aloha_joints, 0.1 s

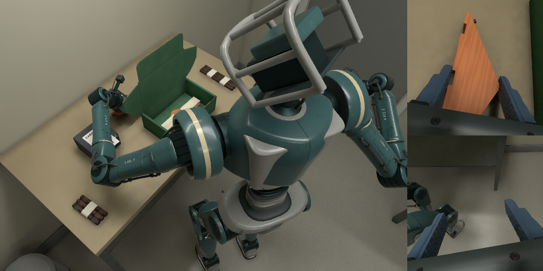R joints -51 26 69 138 -83 93 -53, 199 -378 140, 44 44 -79, 71 -70 1, 80. L joints 25 46 -21 81 -93 68 -60, 529 293 29, 33 -61 -72, -88 -48 0, 63. Torso joints 439. Base. Camera -313 366 973, 51 -24 -82, -36 -93 5
[0.436, 0.806, -0.373, 1.420, -1.624, 1.188, -1.042, 0.57, -0.883, 0.449, 1.206, 2.415, -1.454, 1.615, -0.922, 0.73, 0.439, 0.000, 0.000, 0.000]

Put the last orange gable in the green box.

[0.460, 0.833, -0.367, 1.462, -1.613, 1.217, -0.993, 0.41, -0.883, 0.448, 1.206, 2.416, -1.454, 1.615, -0.922, 0.73, 0.439, 0.000, 0.000, 0.000]
